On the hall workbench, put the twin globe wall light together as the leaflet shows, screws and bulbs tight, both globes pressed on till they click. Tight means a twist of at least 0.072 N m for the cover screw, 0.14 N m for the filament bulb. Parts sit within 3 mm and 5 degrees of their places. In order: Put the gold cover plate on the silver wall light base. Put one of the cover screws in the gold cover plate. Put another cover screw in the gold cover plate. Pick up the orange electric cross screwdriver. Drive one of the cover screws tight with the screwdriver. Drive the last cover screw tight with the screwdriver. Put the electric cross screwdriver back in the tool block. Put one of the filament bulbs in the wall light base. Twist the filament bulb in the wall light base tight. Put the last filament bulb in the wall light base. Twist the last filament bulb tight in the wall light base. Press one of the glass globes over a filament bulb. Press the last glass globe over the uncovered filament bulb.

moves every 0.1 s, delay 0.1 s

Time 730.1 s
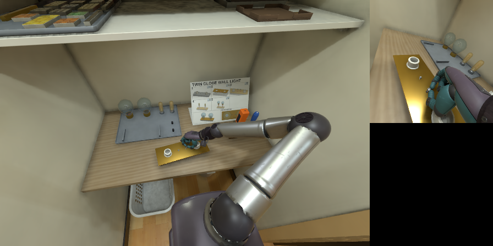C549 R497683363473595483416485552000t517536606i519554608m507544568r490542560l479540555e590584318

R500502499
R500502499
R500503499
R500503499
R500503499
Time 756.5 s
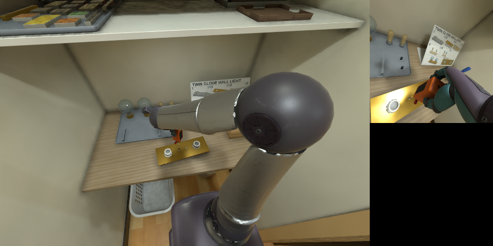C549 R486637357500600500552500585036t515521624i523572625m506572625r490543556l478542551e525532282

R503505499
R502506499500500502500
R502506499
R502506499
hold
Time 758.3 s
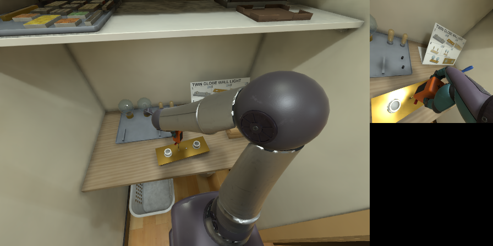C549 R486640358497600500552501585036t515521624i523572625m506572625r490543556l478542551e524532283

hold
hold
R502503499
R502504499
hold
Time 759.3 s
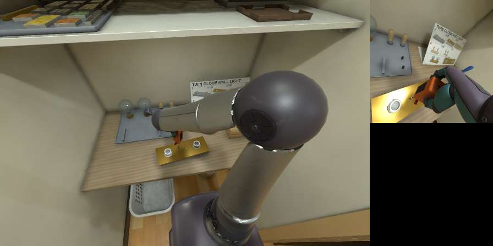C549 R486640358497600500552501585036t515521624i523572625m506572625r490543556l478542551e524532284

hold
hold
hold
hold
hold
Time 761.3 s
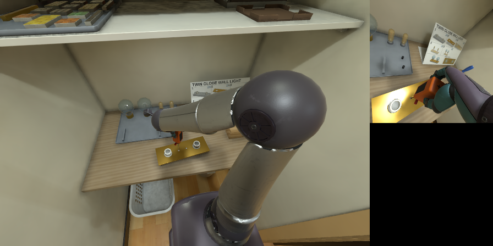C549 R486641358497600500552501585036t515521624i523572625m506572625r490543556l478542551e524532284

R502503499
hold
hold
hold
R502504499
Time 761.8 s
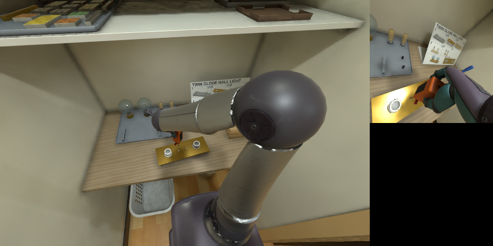C549 R486641358497600500552501585036t515521624i524572625m506572625r490543556l478542551e524532284

hold
hold
hold
hold
hold
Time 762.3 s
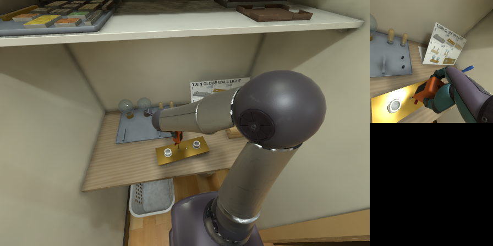C549 R486641358497600500552501586036t515521624i524572625m506572625r490543556l478542551e524532284

hold
hold
hold
Rt504529492
hold
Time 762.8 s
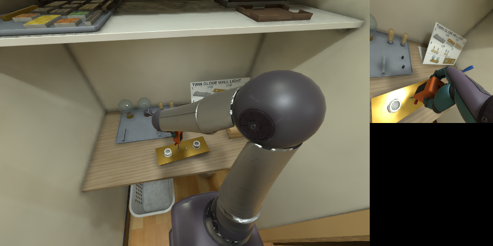C549 R486641358497600500552501586036t515521624i524572625m506572625r490543556l478542551e524532284

hold
hold
R501504499
hold
hold
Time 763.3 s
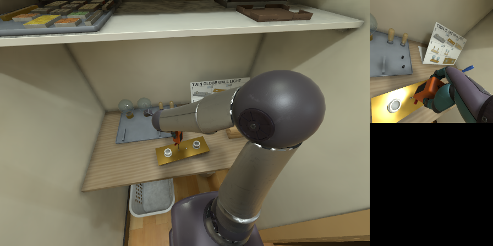C549 R486641358497600500552501586036t515521624i524571625m507572625r490543556l478542551e524532284

hold
hold
hold
hold
Rt509529492i498487497
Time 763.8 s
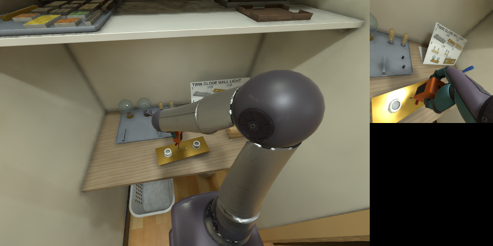C549 R486641358497600500551501586036t512521624i524571625m507573625r490543556l478542551e524532284

hold
Rt513530491i498489497m498484495
R504504498
Rt516530491m497484495
hold
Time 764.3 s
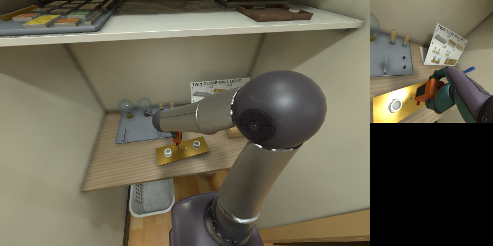C549 R486641358497600500550502587036t509520624i525569625m508573625r490544555l478542551e524532284

Rt517531491
hold
Rt519531491i497489497
hold
R503503499
R503501499t519531490
R503500499499501500500
R503499499499493500500
R503498499499486500500
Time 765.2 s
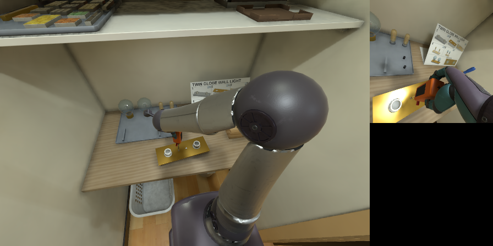C549 R486641358497600500549502587036t510520624i524569625m508573625r490544556l478542551e524532284

R503498500500481499500
R503496500500481500500
R502493500500486500500
R501491500500492500500
hold
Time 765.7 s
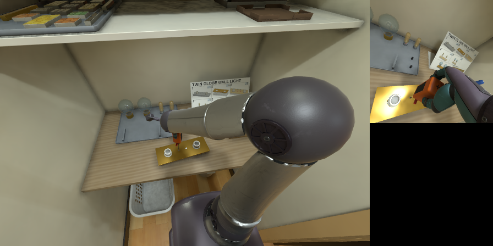C549 R487641357498600498526502597036t519520624i523571625m507572625r490543556l478542551e526531278

hold
Rt508530490i498485496m498486495
Rt497529491i499485496m499486495
hold
hold
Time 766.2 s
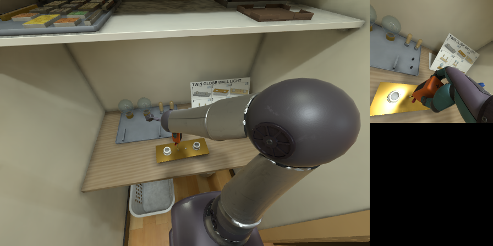C549 R486639358498600499525501597036t521521624i523572625m506571625r490543556l478542551e527531277

Rt500529491
hold
R502501499
R502501499t503529492
R502501499
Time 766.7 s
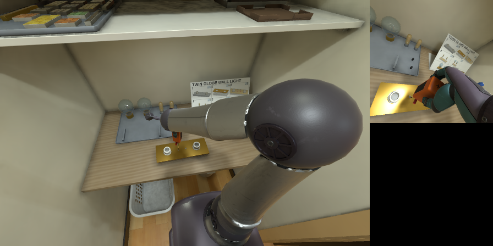C549 R487639358498600499526502597036t518521624i524572625m506572625r490543556l478542551e527531277

hold
hold
Rt503529491
hold
hold
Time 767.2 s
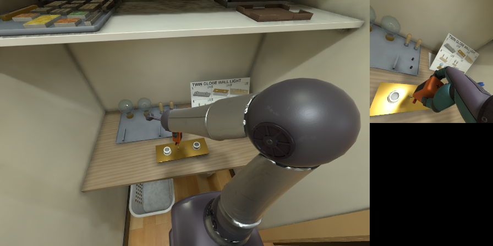C549 R487640358498600499526502597036t521521625i524572625m506571625r490543556l478542551e527531278

R502495500500501501500
R505490500500503501500
R511487502500507501500
R519488503500511500500
R526492505500515500500
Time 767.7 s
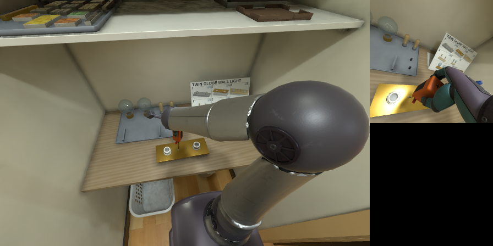C549 R488637358497600499530502596036t521521625i524572625m506571625r490543556l478542551e527531276

R531496507500517501500
R529499506500517501500
R524502505500514501500
R516502503501510500500t502529491i498485496
hold
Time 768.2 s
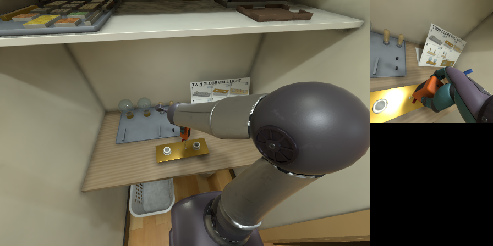C549 R498637361496600499548503587036t522521625i524572625m506571625r490543556l478542551e527531275

R504500500
R502500499500501500500
hold
R501499499
hold
hold
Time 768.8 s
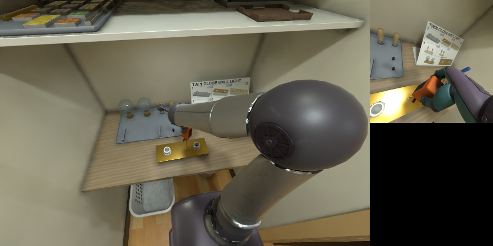C549 R499637361496600500551502586035t523521625i522572625m506570625r490543556l478542551e527531277

hold
hold
R501497499
R501496499
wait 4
R500500499
R499501498
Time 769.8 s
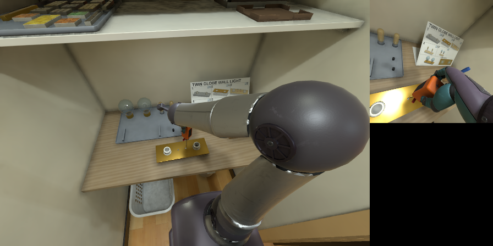C549 R499637361496600500551502586035t523521625i522572625m506570625r490543556l478542551e527531276

R497503498
R497504498
R497504498500501500500
R498504498t499529491
R499505498
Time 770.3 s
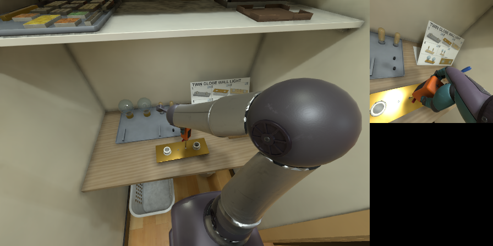C549 R498638361496600500552502585035t523521625i522572625m506570625r490543556l478542551e527531278

R500505499500500500500
R501505499
R501498499
hold
hold
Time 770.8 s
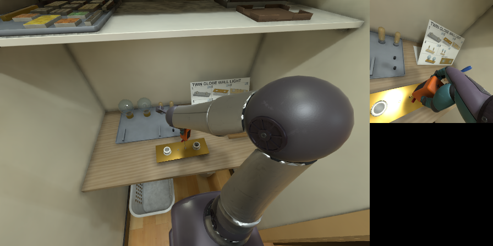C549 R498640361496600500552502585035t523521624i522572625m506570625r490543556l478542551e526531279

hold
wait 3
R502499499
R502500499
R502501499
R501501499
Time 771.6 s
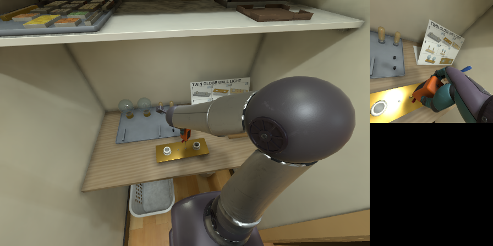C549 R498640360497600500552502585035t523521624i522572625m506570625r490543556l478542551e527531279

hold
R501501499
hold
hold
R501501499t498529491i500485497m499488496
hold
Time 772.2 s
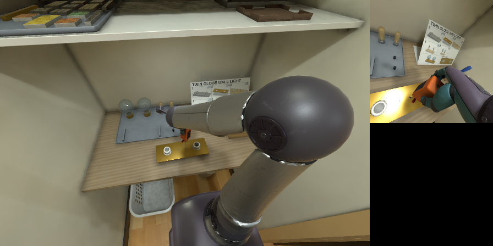C549 R498640361496600500552502585035t523521624i522572625m506570625r490543556l478542551e526531279

hold
hold
R501502499
R501503499
hold
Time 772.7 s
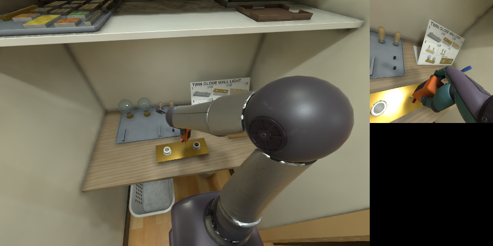C549 R498640361496600500552502585035t522521624i523573625m505571625r490543556l478542551e526531279

R501503499
R501503499
hold
R501504499
hold
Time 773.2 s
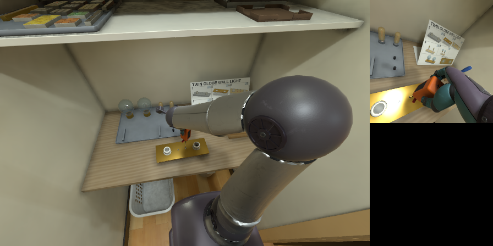C549 R498640361497600500552502585036t521521624i523573625m505571625r490543556l478542551e526531280

hold
R501503498
hold
hold
R501503499
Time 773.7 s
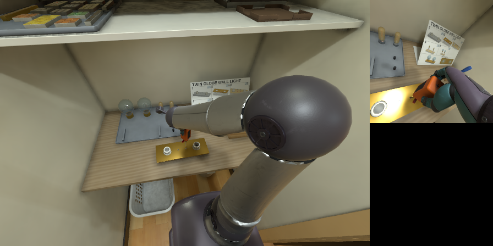C549 R498640361497600500552502586036t521521624i523573625m505571625r490543556l478542551e526531280

hold
R501504499
Rt501529491m500488496
R501503499
hold
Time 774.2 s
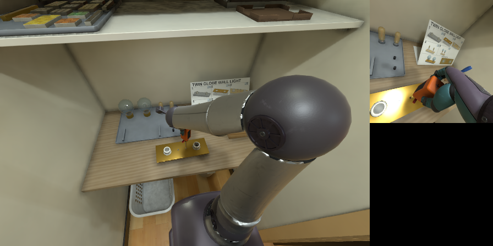C549 R498640361497600500552502585036t521521624i523573625m505571625r490543556l478542551e526531280

hold
hold
hold
R501503499
hold
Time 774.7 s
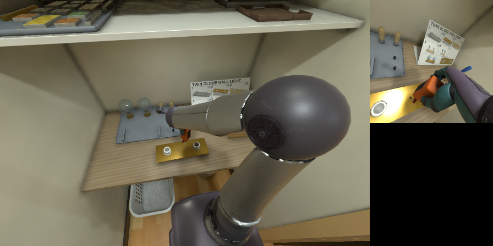C549 R498640361497600500552502585035t522521624i523573625m505571625r490543556l478542551e526531280

hold
hold
R501504498
hold
R501503498
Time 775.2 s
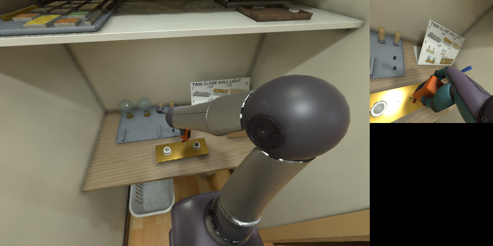C549 R498640361497600500552502585035t522521624i523573625m505571625r490543556l478542551e526531280

hold
hold
hold
R502503499
hold
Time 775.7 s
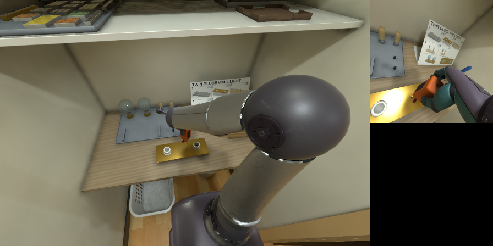C549 R497641361497600500552502585035t522521624i523573625m505571625r490543556l478542551e526531280

hold
R501503499
hold
hold
hold
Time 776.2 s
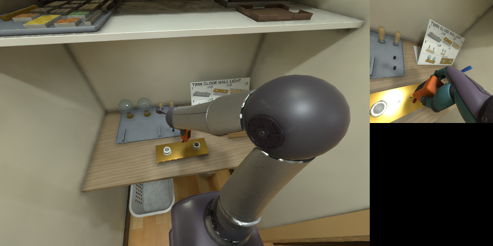C549 R498641361497600500552502585035t522521624i523573625m505571625r490543556l478542551e526531280

R501503499
hold
hold
hold
hold
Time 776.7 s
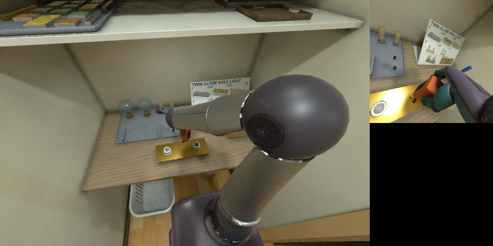C549 R498641361497600500552502585035t522521624i523573625m505571625r490543556l478542551e526531280

R501504499
hold
hold
hold
hold
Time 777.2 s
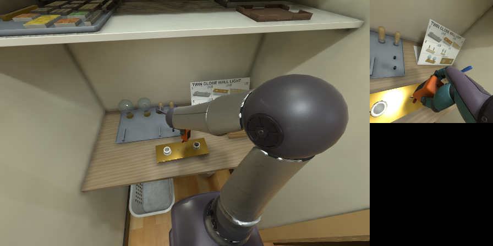C549 R497641361497600500552502585035t522521624i523573625m505571625r490543556l478542551e526531280

hold
hold
hold
hold
hold
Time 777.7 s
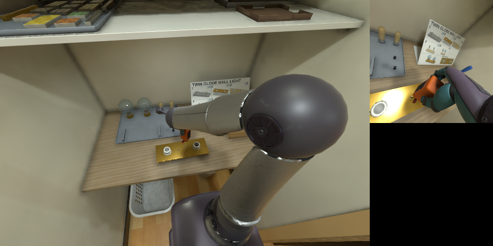C549 R497641361497600500552502585035t522521624i523573625m505571625r490543556l478542551e526532281

hold
hold
hold
hold
Rt503529491
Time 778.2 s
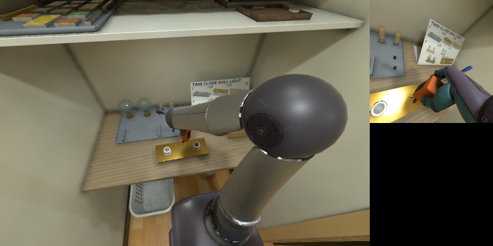C549 R497641361497600500552502585036t521521624i523573625m505571625r490543556l478542551e526532281

R502503498
hold
Rt509528490i497485496m499484495
Rt512528490
Rt516529490m498482494
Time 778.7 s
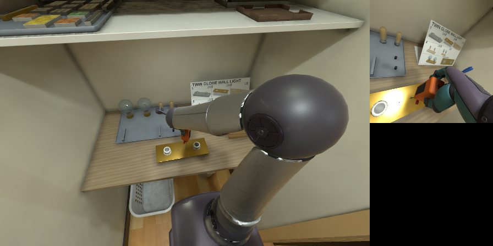C549 R497641361497600500551502586036t513522624i524572625m507575626r490543556l478542551e526531280

hold
hold
R503502498
R503500498499502500500
R503500499499494500500
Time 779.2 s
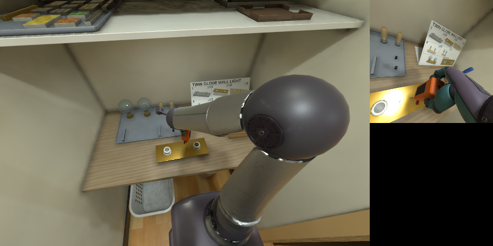C549 R497641361497600500550501587036t513521624i524571625m507574625r490543556l478542551e526531280

R503499499499486500500
R503498500500479500500
R502497501500478500500
R502494501500483500500t513530490m499485495
R501492501500490500500
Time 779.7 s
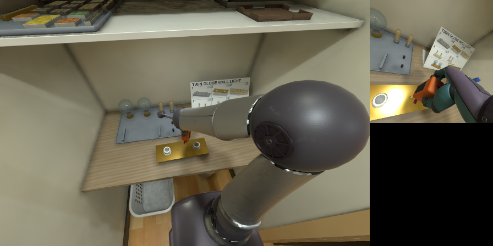C549 R498641361497600499529502596036t520520624i523572625m505571625r490543556l478542551e527531276

Rm499488496
R500492500
hold
hold
hold
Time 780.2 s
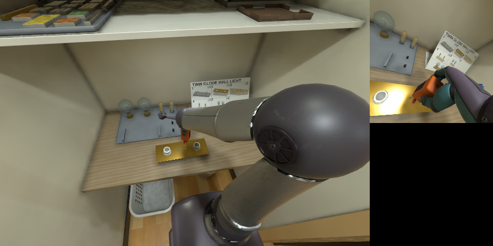C549 R498640361498600498523502597036t524521624i522572625m504570625r490543556l478542551e528531274

hold
R501496500t494528491i500485496m501488495
R501497500500500501500
R501497500501496501500
R502500499500491500500t499529492
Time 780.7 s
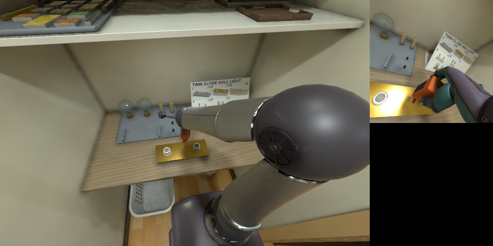C549 R498639361497600499523502597036t520521624i524572625m505571625r490543556l478542551e528531274

R502499500500487500500
R501497499500486500500t502529491m500486495
R501495499500489500500
R501493499500493500500t503529491
R501493499500496500500
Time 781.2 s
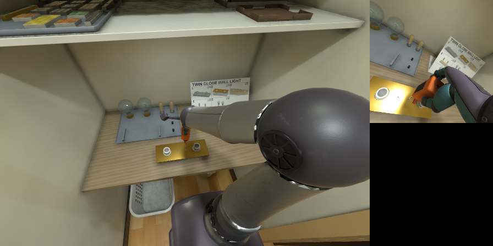C549 R498639361497600498508502600036t520521624i524572625m506571625r490543556l478542551e528531272

hold
hold
Rt502529491i498486497
hold
hold
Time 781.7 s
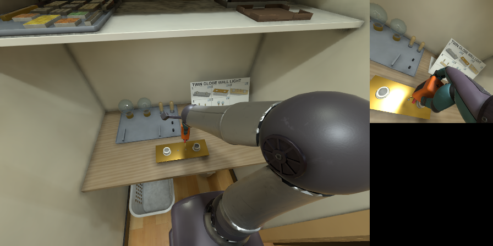C549 R498638361498600498505502600036t523521624i523572625m506570625r490543556l478542551e528531271

R502491500
R504484502500499500500
R509480506500498500500
R516481511500497500500t501529491i499484496m500488496
R527484519500496500500
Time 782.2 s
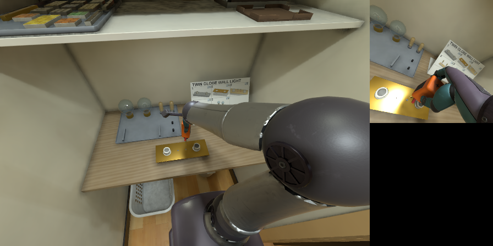C549 R499634362498600498504502600035t524521624i523573625m506570625r490543556l478542551e528530269

R538488526500495501500
R550491533501495501500
R559494536501494500500
R566495537501494500500
R570496536501494499500
